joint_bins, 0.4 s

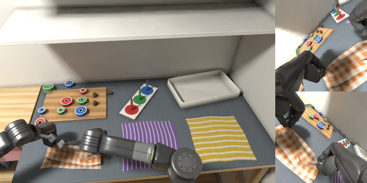R joints 121 30 -88 103 -113 84 -107, 595 -69 49, 0 -1 -100, 100 2 0, 0, tips 15 30 124, 21 44 123, 4 44 123, -12 47 122, -28 49 109. L joints 112 36 -78 95 69 -76 43, 641 112 50, 0 0 -100, -96 29 0, 0, tips 16 -35 124, 22 -48 125, 4 -46 125, -13 -47 122, -27 -49 109. Torso joints 96. Base. Camera 39 -187 855, 74 -8 -67, -10 -100 1

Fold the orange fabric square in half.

134 131 134 129 137 131 119 0 128 128 128 128 128 128 128 128 128 128 128 128 128 128 128 134 130 132 139 132 115 140 0 128 128 128 128 128 128 128 128 128 128 128 128 128 128 128 128 128 128 128
